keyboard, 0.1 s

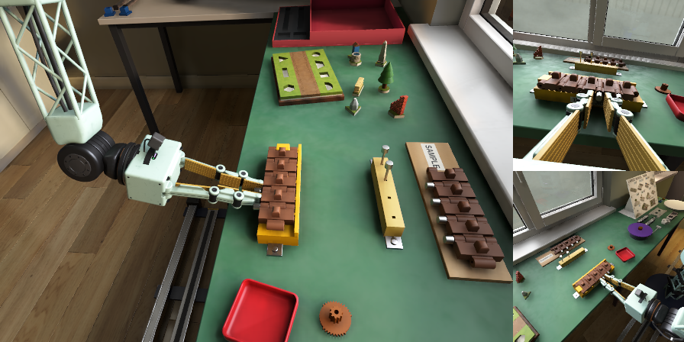R -54 497 449, 95 28 -11, -12 1 -99, 24. Base. Camera 527, -6 70 71, 100 8 0

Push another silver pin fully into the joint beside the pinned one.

> a5
